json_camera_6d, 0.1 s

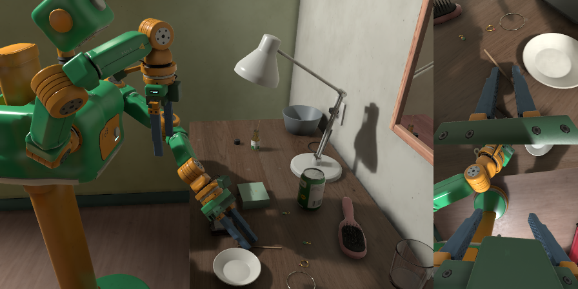R -116 -9 756, -1 88 48, -13 48 -87, 80. L 80 241 850, 64 76 -12, -60 39 -70, 22. Camera 640, 0 -88 -48
{"right": {"position": [-0.116, -0.009, 0.756], "rotation": [0.992, 0.066, -0.107, -0.125, 0.478, -0.869], "gripper": 0.080}, "left": {"position": [0.080, 0.241, 0.850], "rotation": [0.478, -0.520, -0.707, -0.601, 0.394, -0.696], "gripper": 0.022}}

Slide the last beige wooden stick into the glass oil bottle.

{"right": {"position": [-0.116, -0.009, 0.756], "rotation": [0.992, 0.066, -0.107, -0.126, 0.477, -0.870], "gripper": 0.080}, "left": {"position": [0.081, 0.246, 0.852], "rotation": [0.479, -0.519, -0.708, -0.599, 0.395, -0.696], "gripper": 0.022}}
